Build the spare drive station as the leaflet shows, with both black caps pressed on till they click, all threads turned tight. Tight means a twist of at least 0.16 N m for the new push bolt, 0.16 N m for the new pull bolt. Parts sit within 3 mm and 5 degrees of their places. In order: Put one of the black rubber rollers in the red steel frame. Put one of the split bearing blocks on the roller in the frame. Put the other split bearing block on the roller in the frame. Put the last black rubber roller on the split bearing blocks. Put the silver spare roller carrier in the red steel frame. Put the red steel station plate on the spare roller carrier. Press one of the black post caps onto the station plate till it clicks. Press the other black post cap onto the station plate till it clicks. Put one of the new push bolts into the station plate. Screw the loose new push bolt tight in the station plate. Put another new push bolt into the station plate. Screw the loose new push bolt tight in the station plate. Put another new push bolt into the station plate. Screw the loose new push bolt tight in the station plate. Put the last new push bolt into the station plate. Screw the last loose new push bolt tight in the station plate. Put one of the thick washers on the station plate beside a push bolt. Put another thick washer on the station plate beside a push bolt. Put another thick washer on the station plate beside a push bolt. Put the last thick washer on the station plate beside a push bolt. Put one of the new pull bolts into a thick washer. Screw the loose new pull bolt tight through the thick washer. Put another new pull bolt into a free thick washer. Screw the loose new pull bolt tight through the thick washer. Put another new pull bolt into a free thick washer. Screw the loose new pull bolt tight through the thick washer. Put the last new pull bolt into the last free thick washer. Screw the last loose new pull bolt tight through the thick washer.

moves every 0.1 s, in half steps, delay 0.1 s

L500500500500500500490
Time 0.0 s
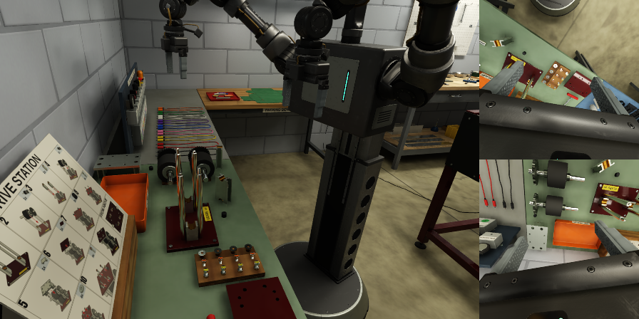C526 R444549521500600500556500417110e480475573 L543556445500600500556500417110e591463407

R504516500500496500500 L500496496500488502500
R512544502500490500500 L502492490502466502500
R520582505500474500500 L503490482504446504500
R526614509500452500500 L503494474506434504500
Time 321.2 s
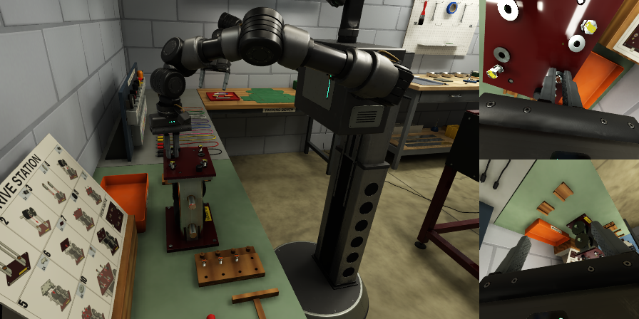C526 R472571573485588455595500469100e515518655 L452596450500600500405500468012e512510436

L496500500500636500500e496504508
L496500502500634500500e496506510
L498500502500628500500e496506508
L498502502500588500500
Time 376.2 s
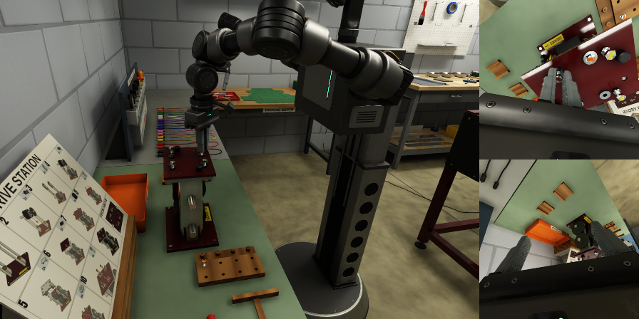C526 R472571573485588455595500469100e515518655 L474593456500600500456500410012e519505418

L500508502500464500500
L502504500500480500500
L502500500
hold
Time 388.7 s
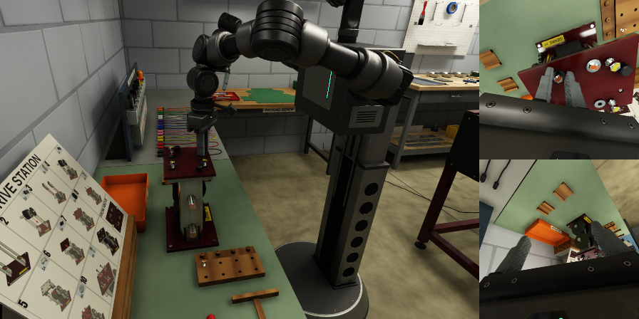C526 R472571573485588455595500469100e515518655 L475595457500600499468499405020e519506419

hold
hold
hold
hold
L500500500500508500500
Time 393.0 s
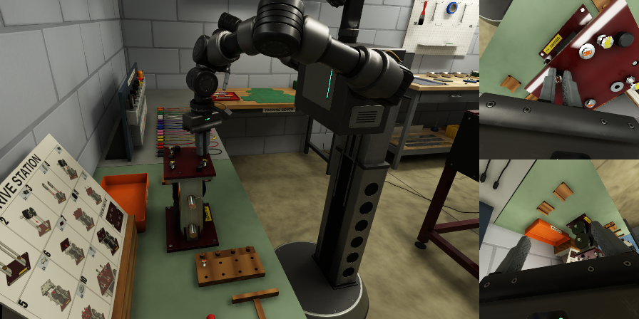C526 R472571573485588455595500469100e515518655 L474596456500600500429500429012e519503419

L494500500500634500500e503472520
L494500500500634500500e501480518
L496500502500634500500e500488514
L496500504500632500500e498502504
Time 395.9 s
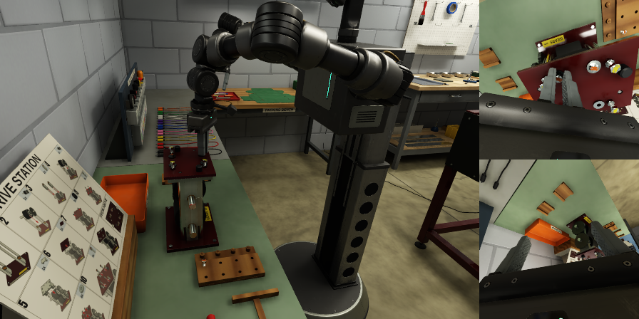C526 R472571573485588455595500469100e515518655 L475596457500600500470500404012e518507418

L496500496500624500500
L496500496500632500500
L496500498500634500500e503474518
L494500500500634500500
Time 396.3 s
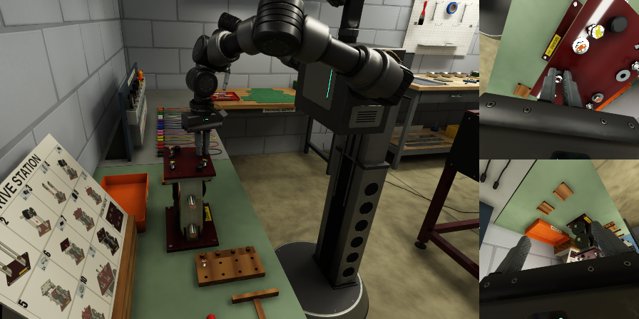C526 R472571573485588455595500469100e515518655 L474596456500600500410500456012e519503420

L496500500500632500500
L496500502500634500500e499488516
L496500504500634500500e498496510
L496500504500624500510e498500506
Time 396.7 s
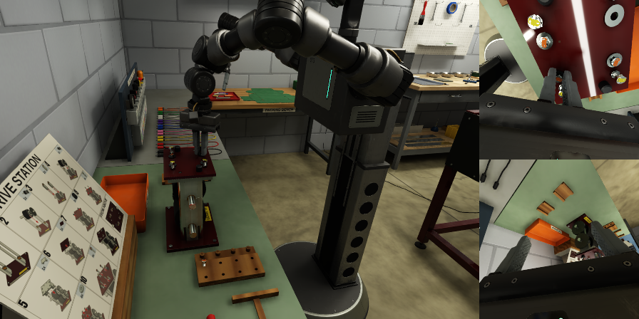C526 R472571573485588455595500469100e515518655 L473596456500600500405500531012e520499423

L498500504500584500508
L500500502500540500500
hold
L502498500500492500500
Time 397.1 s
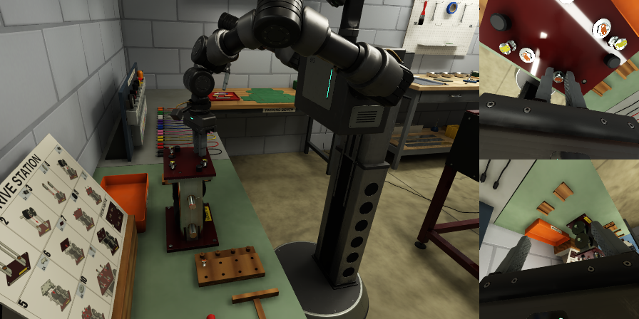C526 R472571573485588455595500469100e515518655 L472596456500600500438500579020e519499424

L504498500500450500500
L504500498500404500500
L504500496500376500500
L506502496500366500500
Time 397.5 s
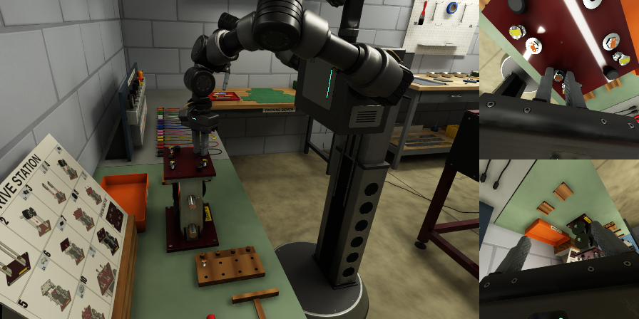C526 R472571573485588455595500469100e515518655 L473596456500600500413500549020e519500423

L506500498500368500500e499522482
L506500500500368500500
L506498502500368500500
L506500504500368500500e498508496
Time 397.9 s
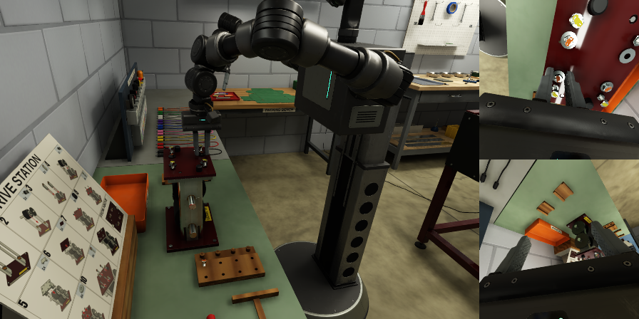C526 R472571573485588455595500469100e515518655 L474596456500600500407500464020e519505419

L506500504500368500500e500500500
L504500504500376500500e502490506
L504500504500416500500
L500500502500460500488
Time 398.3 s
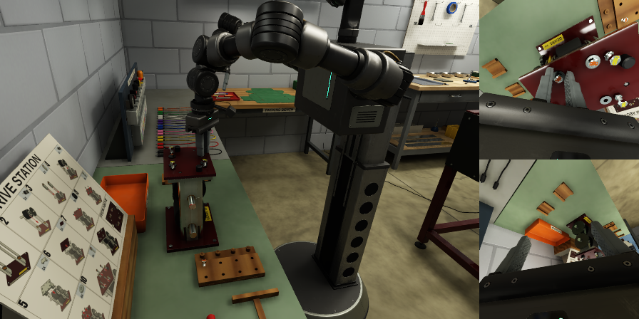C526 R472571573485588455595500469100e515518655 L475596457500600500464500407020e519507418

L500500500
hold
hold
L500500500500510500500
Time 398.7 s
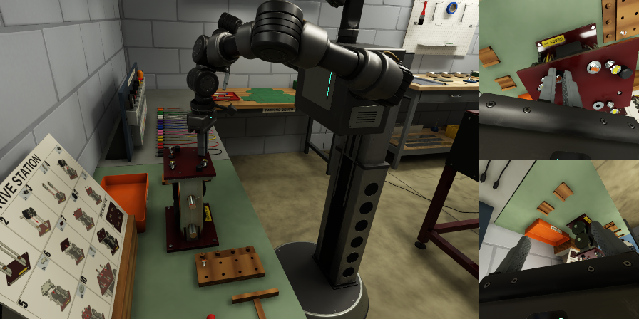C526 R472571573485588455595500469100e515518655 L475596457500600500472500404012e519506418

L500500498500550500500
L498500496500594500500e504478508
L498500496500624500500
L496500496500632500500
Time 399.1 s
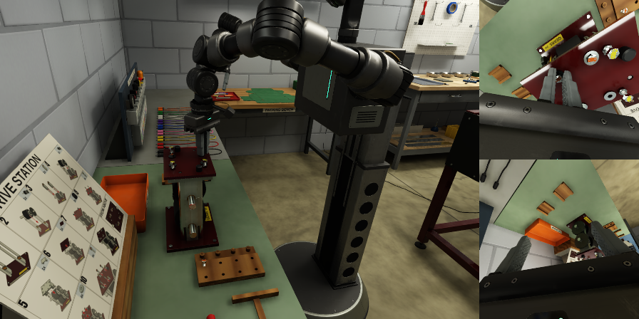C526 R472571573485588455595500469100e515518655 L474596456500600500437500422012e519505419

L496500498500632500500e503474520
L494500500500632500500
L496500500500632500500e501482518
L496500502500634500500
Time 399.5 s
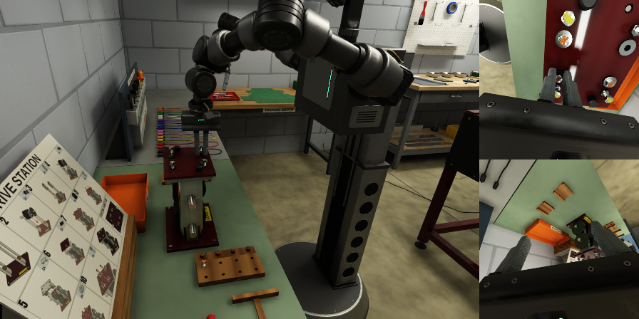C526 R472571573485588455595500469100e515518655 L473596456500600500400500497012e520500422

L496500502500634500500e498500506
L496500504500626500510
L498500504500586500508
hold
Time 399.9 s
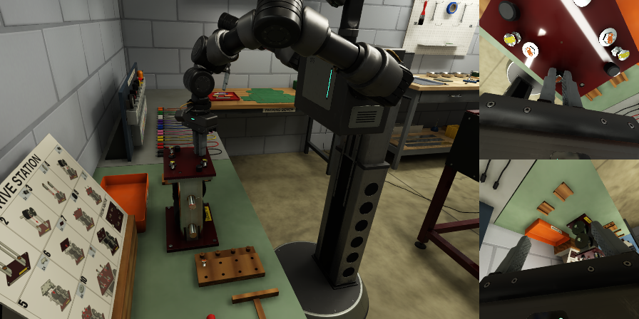C526 R472571573485588455595500469100e515518655 L472596456500600500431500573012e519499424

hold
L502498500500492500500
L504498498500452500500
L504498498500406500500
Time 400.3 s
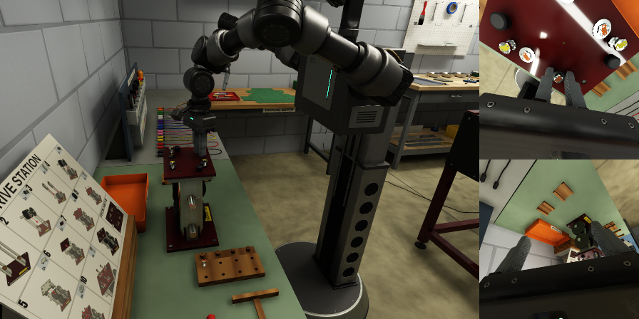C526 R472571573485588455595500469100e515518655 L472596456500600500435500576020e519498425

L506500496500374500500
L504502496500368500500
L506502498500368500500e499524480
L506500500500368500500
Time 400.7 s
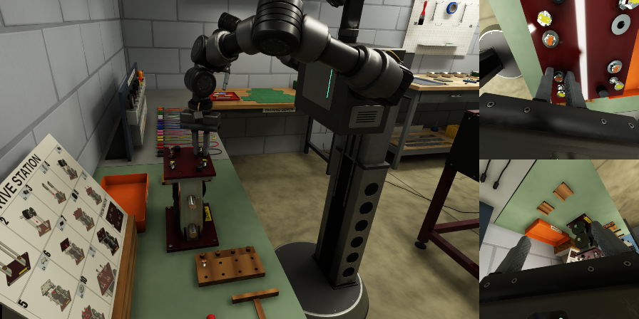C526 R472571573485588455595500469100e515518655 L473596456500600500400500507020e519503421

L506498502500368500500
L506500504500368500500e498514492
L506500504500366500500e498506498
L504500504500376500500e500498502
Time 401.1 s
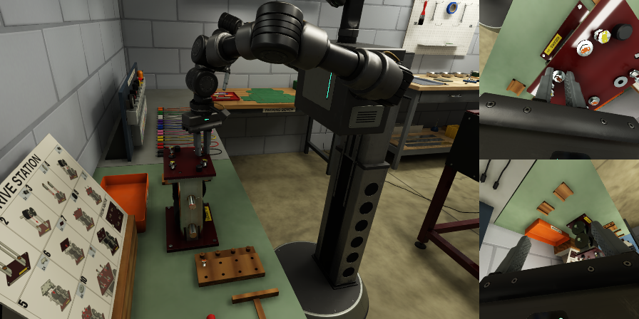C526 R472571573485588455595500469100e515518655 L474596456500600500430500428020e518507418

L502500504500416500500
L502500502500462500488
L502500500500492500500
hold
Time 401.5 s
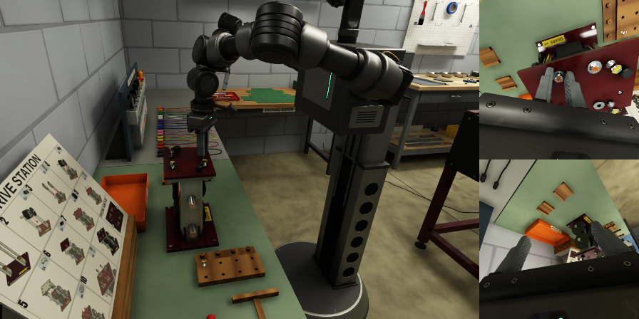C526 R472571573485588455595500469100e515518655 L475596457500600500472500404020e518507418

hold
hold
hold
L500500498500548500500
L498500496500598500500e504478510
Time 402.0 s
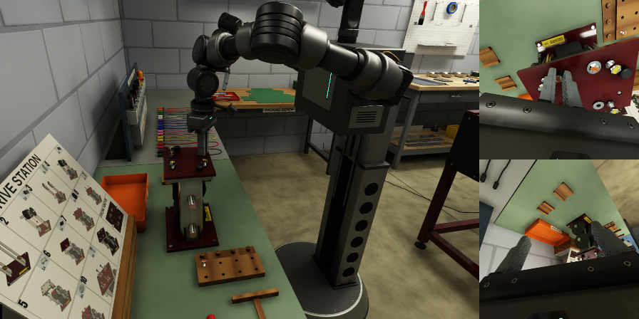C526 R472571573485588455595500469100e515518655 L475596457500600500471500404012e518507418

L496500496500630500500
L496500496500634500500
L496500498500634500500e503472520
L494500500500634500500
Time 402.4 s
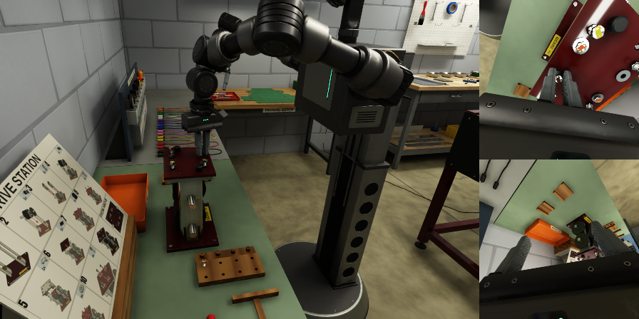C526 R472571573485588455595500469100e515518655 L474596456500600500411500455012e519503419

L494500500498634500500
L496500502498632500500e500490514
L496500504500632500500
L496500504500624500510e498500504
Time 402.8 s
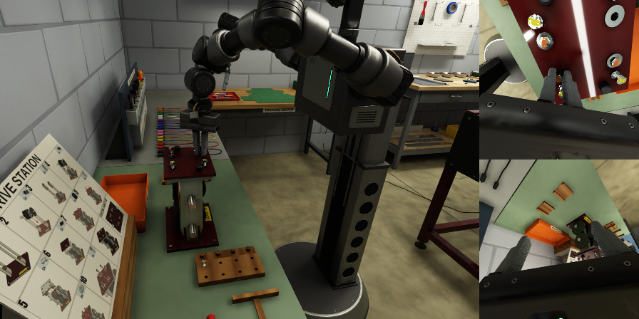C526 R472571573485588455595500469100e515518655 L473596456500600499408500540012e520499424

L498500504500586500508
L500500502500538500500
hold
L502500502500492500500
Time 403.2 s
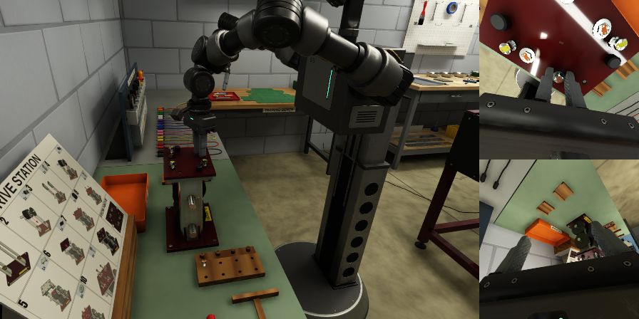C526 R472571573485588455595500469100e515518655 L472596456500600499438500578020e519499424

L502500500500452500500
L504500498500406500500
L504500496500376500500
L506500496500366500500
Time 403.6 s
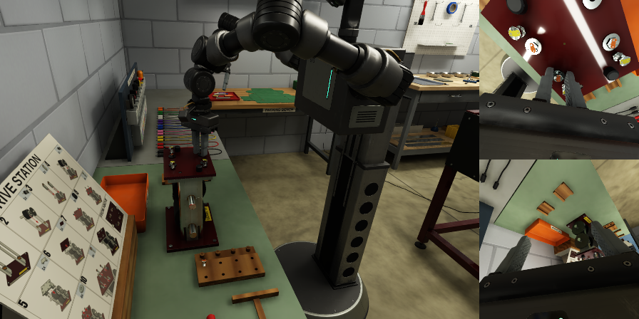C526 R472571573485588455595500469100e515518655 L473596456500600499413500549020e519500423

L506500498500366502500e499524480
L506500500500368500500
L508500502500368500500e498520488
L506500504500368500500e500508494
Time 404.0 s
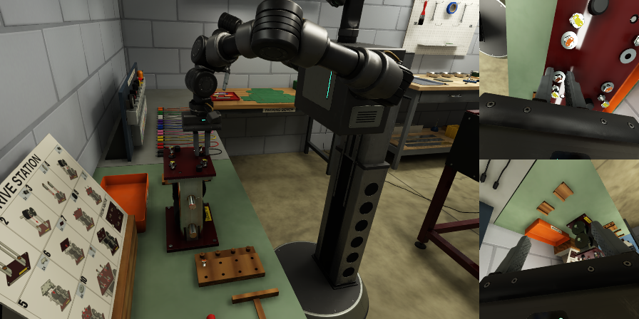C526 R472571573485588455595500469100e515518655 L474596456500600500406500465020e519506419

L504500504500368500500e500502498
L504500504500376500500e500496502
L502500504500416500500
L502500502500462500488
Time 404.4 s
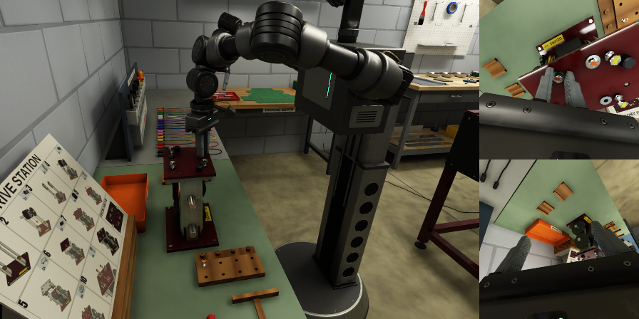C526 R472571573485588455595500469100e515518655 L475596457500600500463500407020e518507418

hold
hold
L500500500500500500500
L500500500500508500500
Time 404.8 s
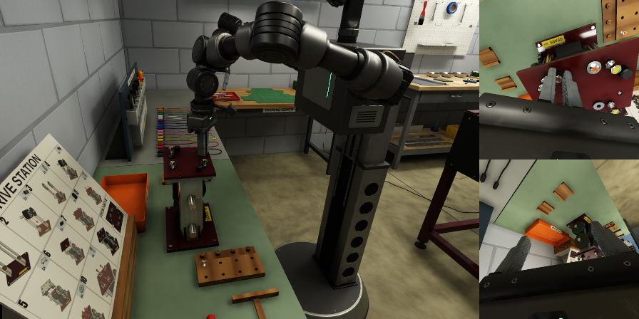C526 R472571573485588455595500469100e515518655 L475596457500600500471500404012e518507418

L500500498500548500500e504484504
L498500496500594500500
L496500496500626500500
L496500496500632500500e505472516
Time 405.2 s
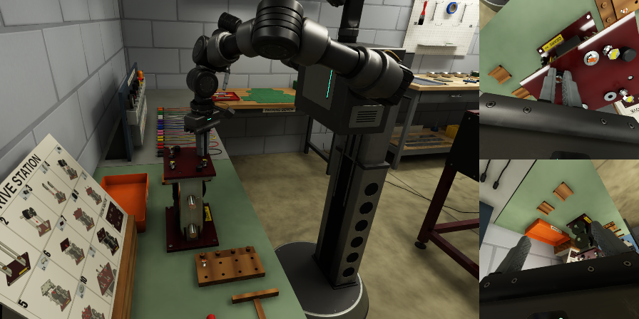C526 R472571573485588455595500469100e515518655 L474596456500600500446500416012e519505419

L496500498500634500500
L494500500500634500500
L494500500500632500500
L496500502500634500500e500490512
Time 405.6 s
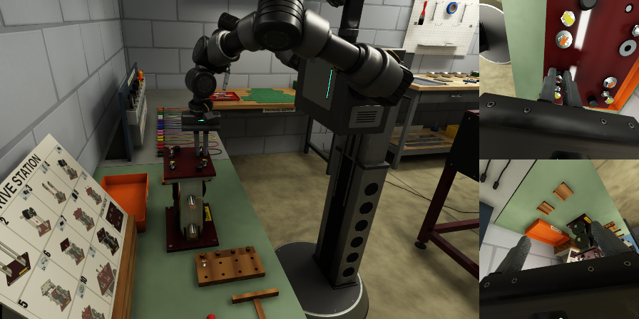C526 R472571573485588455595500469100e515518655 L473596456500600500400500498012e520500422

L496500504500632500500e498502504
L496500504500626500510
L498500504500586500508
hold
